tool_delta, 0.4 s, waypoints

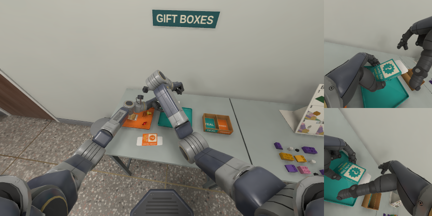R 94 473 487, 49 86 -13, 25 0 97, 96, tips 86 -23 92, 21 106 124, 5 87 117, -9 38 59, -21 38 54. L 27 569 505, 89 39 -22, -25 2 -97, 51, tips 15 -13 124, 23 -79 125, 6 -79 125, -10 -43 56, -22 -41 51. Base. Head 0 49. Camera 648, 0 75 66, 100 0 0

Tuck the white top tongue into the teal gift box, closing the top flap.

R500500500t500500500i500500500m500507504r500500500l500500500 L500500500500500500485t502468493i499514498m500518495r500500501l500500500 B499501472 E501500
